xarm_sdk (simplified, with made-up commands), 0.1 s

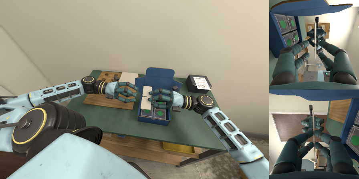R 385 172 162, -48 88 -1, 3 1 -100, 0, tips 19 -7 131, 19 7 131, -19 7 131, -19 -7 131. L 350 245 163, 47 -87 -10, -1 -12 99, 24, tips 19 20 132, 19 -20 131, -19 -20 131, -19 20 131. Base. Head 39 47. Camera 115 53 521, 53 43 -73, 63 -78 0
right.set_servo_cartesian([385.0, 172.4, 162.1, -90.4, -1.7, 28.8])
right.set_gripper_position(0)
right.move_thumb(18.6, -7.4, 130.7)
right.move_index(18.6, 6.8, 131.2)
right.move_middle(-18.6, 7.3, 130.8)
right.move_ring(-18.6, -6.9, 131.2)
left.set_servo_cartesian([349.8, 244.8, 163.4, 95.9, -4.1, 28.1])
left.set_gripper_position(180)
left.move_thumb(18.6, 20.0, 131.6)
left.move_index(18.6, -19.8, 131.1)
left.move_middle(-18.6, -19.7, 131.2)
left.move_ring(-18.6, 19.8, 131.4)
base.move(0.0, 0.0, 0.0)
head.move(39.0, 46.7)

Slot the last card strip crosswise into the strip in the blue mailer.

right.set_servo_cartesian([385.2, 159.2, 163.3, -99.0, -17.6, 33.7])
right.move_thumb(18.6, 0.6, 127.3)
right.move_index(18.6, -6.4, 124.8)
right.move_middle(-18.6, -4.5, 125.1)
right.move_ring(-18.6, 6.0, 124.9)
left.set_servo_cartesian([339.1, 276.6, 163.5, 111.7, -18.3, 18.0])
left.set_gripper_position(610)
left.move_thumb(18.6, 52.2, 131.6)
left.move_index(18.6, -51.9, 131.2)
left.move_middle(-18.6, -52.3, 131.2)
left.move_ring(-18.6, 52.0, 131.4)
